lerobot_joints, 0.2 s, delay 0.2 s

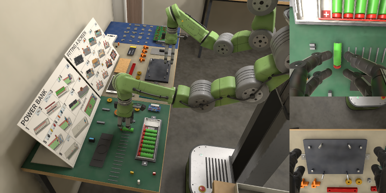R joints 21 -17 64 69 115 154 4, 447 -335 138, 0 0 -100, 0 100 0, 126, tips 18 -74 147, 18 74 147, -18 74 147, -18 -74 147. L joints -5 26 22 49 139 120 53, 609 153 54, 0 0 -100, 3 100 0, 19, tips 18 18 147, 18 -18 147, -18 -18 146, -18 18 147. Torso joints 759. Base. Camera 433 826 899, 10 -71 -69, -99 -15 1
{"right_j1.pos": 20.6, "right_j2.pos": -17.1, "right_j3.pos": 63.7, "right_j4.pos": 68.6, "right_j5.pos": 114.5, "right_j6.pos": 154.3, "right_j7.pos": 4.0, "right_grip.pos": 100, "right_thumb_x.pos": 18.4, "right_thumb_y.pos": -73.8, "right_thumb_z.pos": 146.7, "right_index_x.pos": 18.4, "right_index_y.pos": 73.7, "right_index_z.pos": 146.7, "right_middle_x.pos": -18.4, "right_middle_y.pos": 73.7, "right_middle_z.pos": 146.7, "right_ring_x.pos": -18.4, "right_ring_y.pos": -73.7, "right_ring_z.pos": 146.7, "left_j1.pos": -4.8, "left_j2.pos": 25.7, "left_j3.pos": 21.9, "left_j4.pos": 49.4, "left_j5.pos": 139.3, "left_j6.pos": 119.7, "left_j7.pos": 52.6, "left_grip.pos": 15, "left_thumb_x.pos": 18.2, "left_thumb_y.pos": 17.7, "left_thumb_z.pos": 146.8, "left_index_x.pos": 18.4, "left_index_y.pos": -17.6, "left_index_z.pos": 147.0, "left_middle_x.pos": -18.4, "left_middle_y.pos": -18.2, "left_middle_z.pos": 146.4, "left_ring_x.pos": -18.4, "left_ring_y.pos": 17.9, "left_ring_z.pos": 146.8, "t1.pos": 759.2, "forward.pos": 0.0, "left.pos": 0.0, "turn_left.pos": 0.0}

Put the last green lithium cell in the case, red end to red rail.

{"right_j1.pos": 20.6, "right_j2.pos": -17.0, "right_j3.pos": 63.6, "right_j4.pos": 68.6, "right_j5.pos": 114.6, "right_j6.pos": 154.2, "right_j7.pos": 4.0, "right_grip.pos": 100, "right_thumb_x.pos": 18.4, "right_thumb_y.pos": -73.8, "right_thumb_z.pos": 146.7, "right_index_x.pos": 18.4, "right_index_y.pos": 73.6, "right_index_z.pos": 146.7, "right_middle_x.pos": -18.4, "right_middle_y.pos": 73.6, "right_middle_z.pos": 146.7, "right_ring_x.pos": -18.4, "right_ring_y.pos": -73.6, "right_ring_z.pos": 146.7, "left_j1.pos": -4.9, "left_j2.pos": 26.2, "left_j3.pos": 20.9, "left_j4.pos": 48.9, "left_j5.pos": 140.1, "left_j6.pos": 118.2, "left_j7.pos": 53.5, "left_grip.pos": 15, "left_thumb_x.pos": 18.1, "left_thumb_y.pos": 17.8, "left_thumb_z.pos": 146.8, "left_index_x.pos": 18.4, "left_index_y.pos": -17.7, "left_index_z.pos": 147.0, "left_middle_x.pos": -18.4, "left_middle_y.pos": -18.3, "left_middle_z.pos": 146.4, "left_ring_x.pos": -18.4, "left_ring_y.pos": 18.0, "left_ring_z.pos": 146.7, "t1.pos": 759.2, "forward.pos": 0.1, "left.pos": -0.2, "turn_left.pos": 0.0}
